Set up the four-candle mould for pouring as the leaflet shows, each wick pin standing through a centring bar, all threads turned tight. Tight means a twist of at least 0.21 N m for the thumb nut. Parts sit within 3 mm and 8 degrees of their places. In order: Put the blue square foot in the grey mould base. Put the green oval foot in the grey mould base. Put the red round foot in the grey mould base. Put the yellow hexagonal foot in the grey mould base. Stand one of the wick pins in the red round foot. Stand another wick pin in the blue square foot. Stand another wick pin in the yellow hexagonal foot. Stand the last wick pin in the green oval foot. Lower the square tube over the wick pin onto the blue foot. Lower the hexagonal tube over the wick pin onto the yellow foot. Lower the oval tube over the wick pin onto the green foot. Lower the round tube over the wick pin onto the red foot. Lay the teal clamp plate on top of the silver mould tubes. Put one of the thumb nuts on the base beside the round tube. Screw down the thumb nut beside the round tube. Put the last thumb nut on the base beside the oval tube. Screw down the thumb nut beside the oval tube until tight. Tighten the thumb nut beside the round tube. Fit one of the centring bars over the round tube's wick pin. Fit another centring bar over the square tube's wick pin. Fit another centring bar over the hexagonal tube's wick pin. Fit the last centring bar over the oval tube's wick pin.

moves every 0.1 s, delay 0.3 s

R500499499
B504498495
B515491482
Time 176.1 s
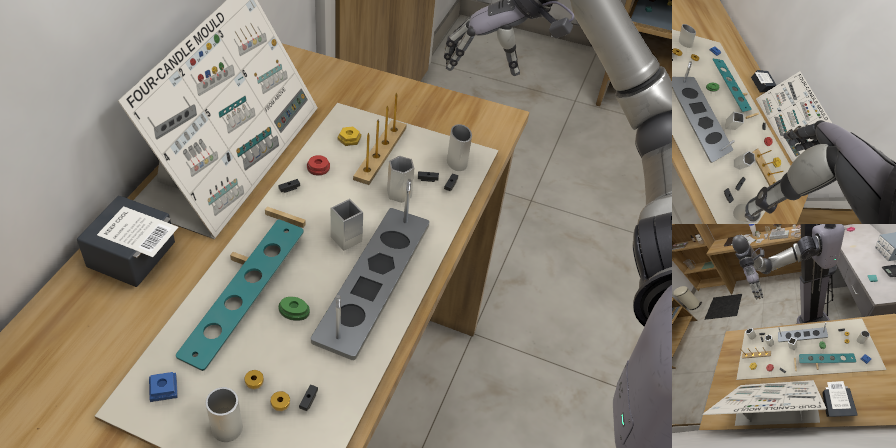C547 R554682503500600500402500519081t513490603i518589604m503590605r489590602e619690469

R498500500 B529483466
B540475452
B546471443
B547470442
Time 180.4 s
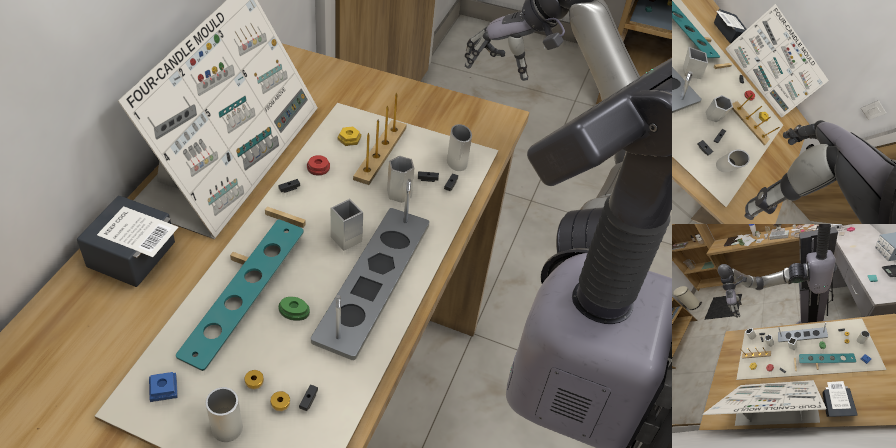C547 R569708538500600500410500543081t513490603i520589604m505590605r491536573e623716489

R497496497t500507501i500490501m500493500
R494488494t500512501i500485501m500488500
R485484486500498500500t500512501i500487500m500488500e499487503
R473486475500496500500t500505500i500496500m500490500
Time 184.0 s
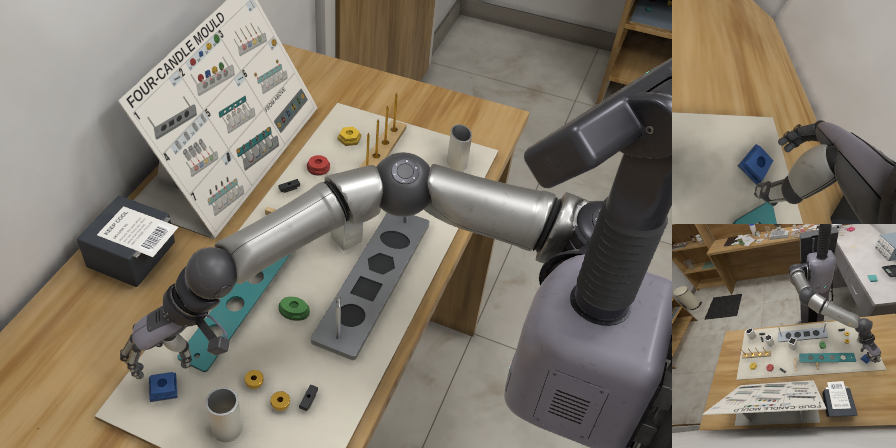C547 R432753412501600500401501483055t513506605i520573605m505573605r491534556e522696451

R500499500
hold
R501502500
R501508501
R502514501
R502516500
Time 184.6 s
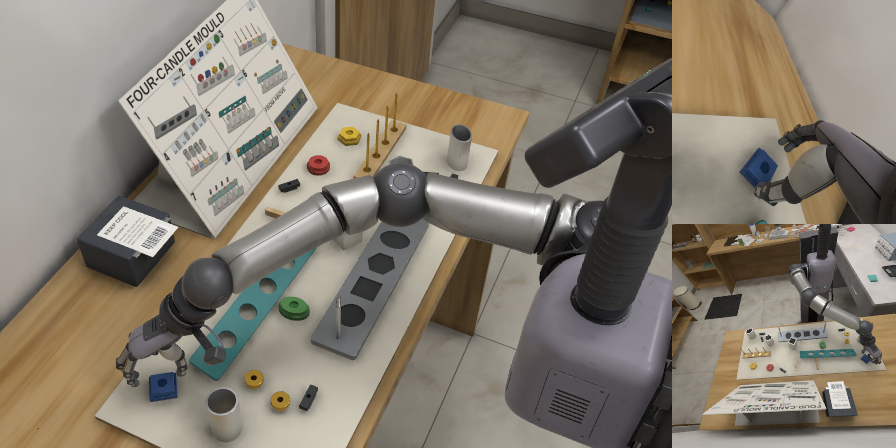C547 R431755412500600500402500483055t513506605i520573605m505573605r491534556e521698448

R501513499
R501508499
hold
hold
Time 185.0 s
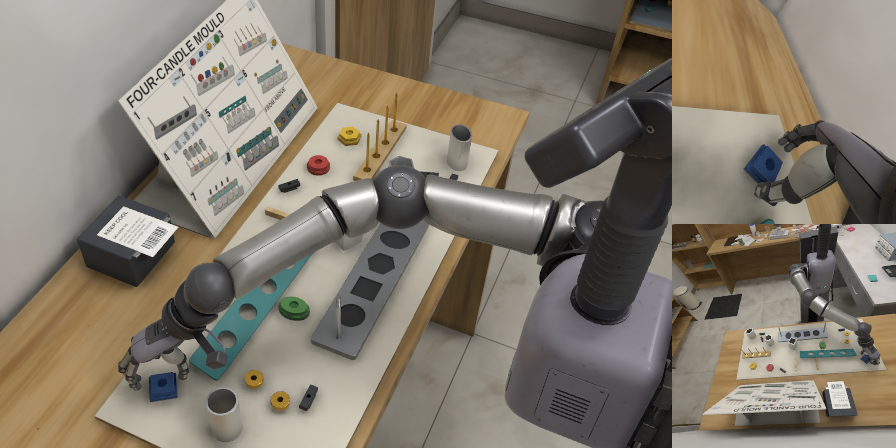C547 R431759412500600500401500483055t513506605i520573605m505573605r491534556e520700448

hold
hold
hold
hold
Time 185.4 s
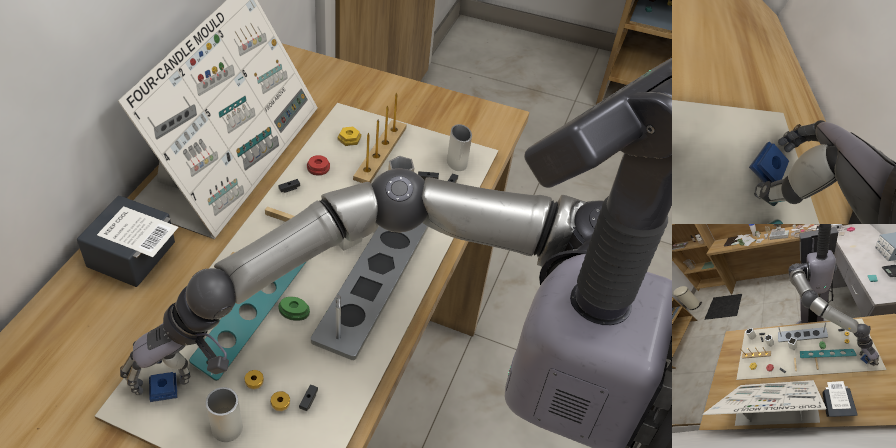C547 R431761412500600500401500483055t513506605i520573605m505573605r491534556e520701448

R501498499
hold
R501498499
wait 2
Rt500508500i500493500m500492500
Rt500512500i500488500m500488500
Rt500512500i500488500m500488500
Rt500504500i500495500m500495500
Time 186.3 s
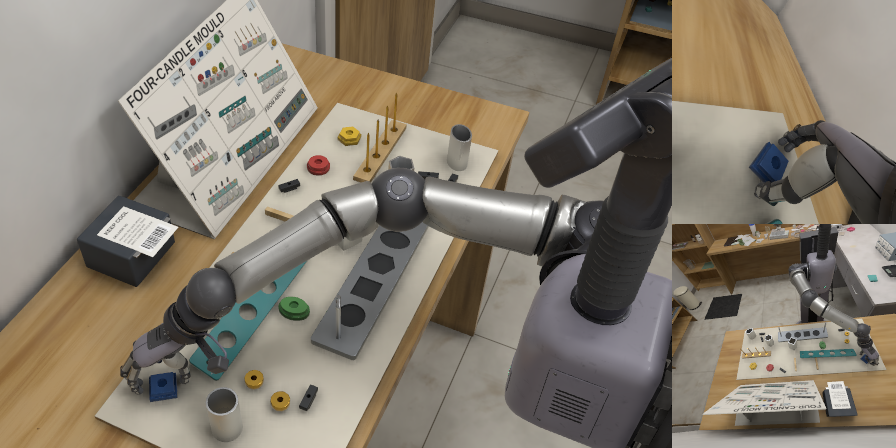C547 R431761412500600500401500483054t513506605i520573605m505573605r491534556e520700448

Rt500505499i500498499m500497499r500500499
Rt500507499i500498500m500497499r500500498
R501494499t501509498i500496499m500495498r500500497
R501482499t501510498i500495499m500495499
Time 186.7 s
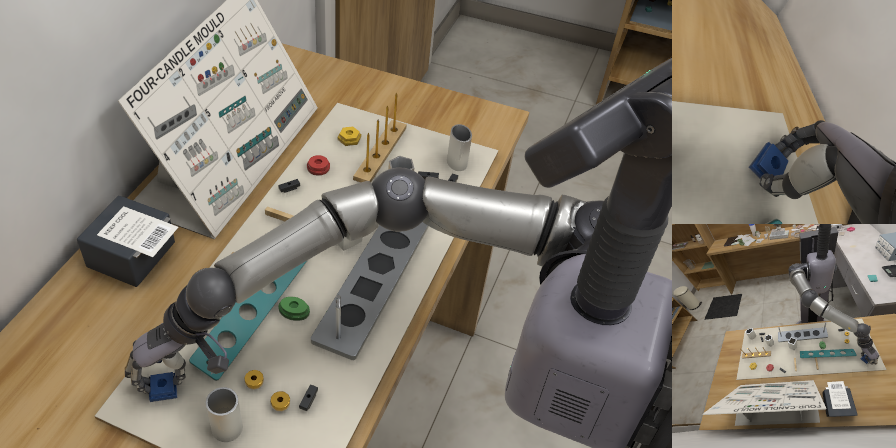C547 R431761412500600500401500483033t513516605i520562605m505562605r491534556e520700448

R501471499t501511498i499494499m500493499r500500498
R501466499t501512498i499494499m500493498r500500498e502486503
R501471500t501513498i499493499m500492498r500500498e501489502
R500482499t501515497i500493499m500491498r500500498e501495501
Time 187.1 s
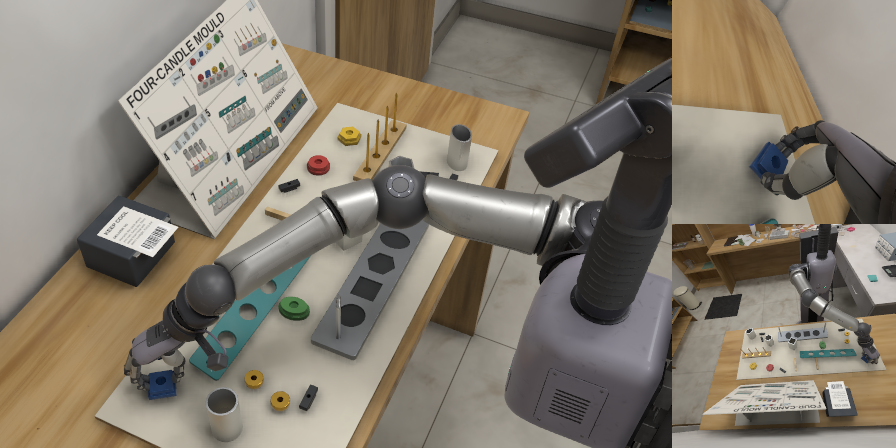C547 R431758412500600500401500483031t513518604i520561605m505561605r491534553e520699448

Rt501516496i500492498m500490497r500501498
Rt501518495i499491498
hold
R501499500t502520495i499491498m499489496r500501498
